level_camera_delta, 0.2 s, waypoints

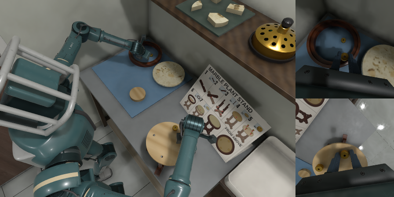R 150 844 316, -1 100 -2, -1 -2 -100, 31. L -15 972 996, 27 79 54, 83 9 -55, 22. Base. Camera 1073, -1 83 56, 100 1 0

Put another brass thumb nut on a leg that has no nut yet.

R500499500501438501500 L520470440498512509478 B500500500
